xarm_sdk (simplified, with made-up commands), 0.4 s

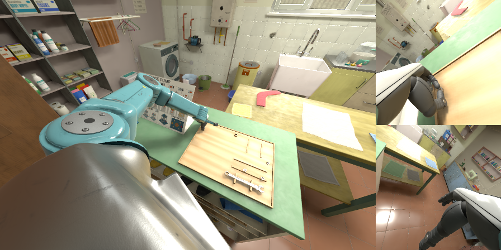R 371 -450 1142, 0 0 -100, 97 -24 0, 96, tips 15 -12 123, 21 106 124, 4 106 125. L 518 461 868, 0 0 -100, -79 -61 0, 2, tips 18 -34 106, 18 -57 108, 6 -43 69. Base. Head 53 45. Camera 89 65 1459, 43 57 -70, 80 -60 0
right.set_servo_cartesian([370.9, -450.2, 1142.3, -179.8, 0.2, 75.8])
right.set_gripper_position(850)
right.move_thumb(15.0, -12.0, 123.1)
right.move_index(21.2, 105.6, 124.3)
right.move_middle(4.0, 106.3, 125.3)
left.set_servo_cartesian([518.4, 460.7, 868.4, 179.9, 0.0, -52.1])
left.set_gripper_position(14)
left.move_thumb(18.0, -33.7, 106.3)
left.move_index(18.4, -57.1, 107.9)
left.move_middle(6.4, -43.4, 69.4)
base.move(0.0, 0.0, 0.0)
head.move(52.8, 44.6)

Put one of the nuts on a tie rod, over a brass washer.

right.set_servo_cartesian([370.9, -450.2, 1142.2, -179.8, 0.2, 75.8])
left.set_servo_cartesian([518.4, 460.7, 886.4, 179.9, 0.0, -52.1])
left.set_gripper_position(4)
left.move_thumb(18.6, -39.2, 103.2)
left.move_index(19.5, -50.9, 104.7)
left.move_middle(6.4, -43.4, 65.6)
base.move(-0.1, 0.1, 0.0)
